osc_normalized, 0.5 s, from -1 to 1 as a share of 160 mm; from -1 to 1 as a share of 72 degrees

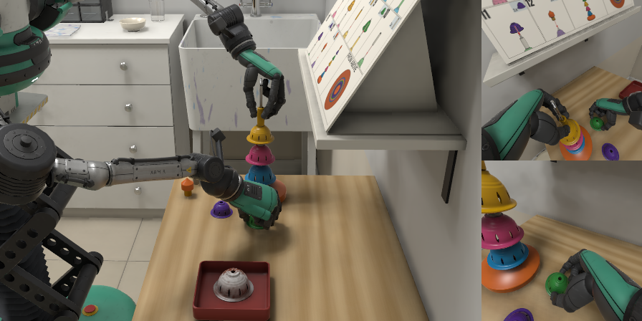R 586 -109 16, 0 43 -90, 100 0 0, 24, tips 15 19 124, 15 72 125, 6 43 72, -10 40 64, -21 39 58. L 588 8 211, -9 -35 -93, -96 27 -1, 11, tips 14 -32 125, 24 -57 126, 6 -59 126, -10 -43 56, -22 -42 50. Base. Camera 590 -1102 653, -4 89 -45, 100 4 -1

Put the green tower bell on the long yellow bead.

[0.000, 0.000, 0.000, 0.000, 0.000, 0.000, 0.82, 0.000, 0.009, 0.002, 0.000, 0.000, 0.000, 0.000, 0.001, -0.028, 0.001, -0.001, -0.031, -0.003, 0.001, -0.020, 0.000, 0.000, 0.000, 0.000, 0.000, 0.000, 0.42, 0.005, 0.050, 0.003, 0.001, -0.072, 0.001, 0.000, -0.055, 0.001, 0.001, 0.015, 0.039, 0.005, 0.013, 0.039, 0.000, 0.000, 0.000]
